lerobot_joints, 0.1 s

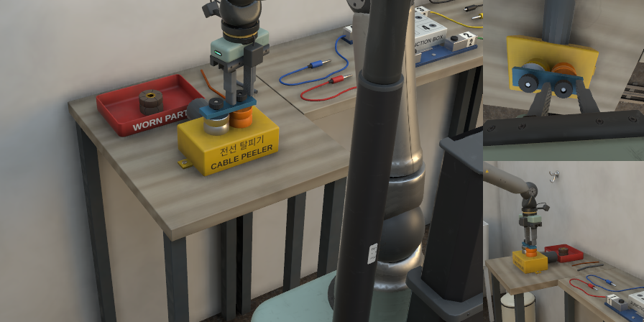R joints 0 6 4 109 0 65 169, 460 22 125, 0 0 -100, 25 -97 0, 38. Torso joints 391. Camera -680 709 911, 70 -42 -58, -51 -86 1
{"j1.pos": 0.2, "j2.pos": 6.2, "j3.pos": 3.5, "j4.pos": 108.6, "j5.pos": -0.4, "j6.pos": 65.3, "j7.pos": 169.0, "grip.pos": 34, "t1.pos": 391.1}

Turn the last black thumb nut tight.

{"j1.pos": 0.8, "j2.pos": 6.2, "j3.pos": 4.2, "j4.pos": 108.6, "j5.pos": -0.5, "j6.pos": 65.3, "j7.pos": 157.6, "grip.pos": 34, "t1.pos": 391.1}
